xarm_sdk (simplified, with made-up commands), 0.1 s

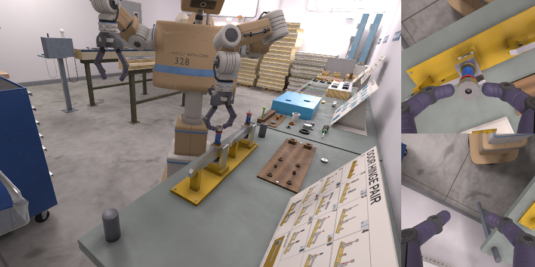R 357 -292 1146, 0 0 -100, 12 99 0, 50, tips 0 -33 146, 0 33 147. L 438 112 1002, 0 0 -100, -54 84 0, 34, tips 0 26 130, 0 -25 131. Base. Camera 1149 36 1311, -91 1 -42, -2 100 8
right.set_servo_cartesian([357.1, -292.0, 1146.5, 180.0, 0.0, 173.3])
right.set_gripper_position(335)
right.move_thumb(0.0, -33.5, 146.4)
right.move_index(0.0, 32.8, 146.5)
left.set_servo_cartesian([437.8, 111.6, 1002.0, 179.9, 0.1, -147.0])
left.set_gripper_position(229)
left.move_thumb(0.0, 25.5, 129.8)
left.move_index(0.0, -25.1, 130.7)
base.move(0.0, 0.0, 0.0)

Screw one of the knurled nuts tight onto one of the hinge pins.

right.set_servo_cartesian([357.1, -292.1, 1146.5, 180.0, -0.1, 173.3])
right.move_thumb(0.0, -34.1, 145.6)
right.move_index(0.0, 32.6, 146.7)
left.set_servo_cartesian([437.8, 111.9, 1001.8, 179.8, 0.1, -125.0])
left.set_gripper_position(231)
left.move_thumb(0.0, 25.9, 129.8)
left.move_index(0.0, -25.0, 130.8)
base.move(0.1, -0.1, 0.0)
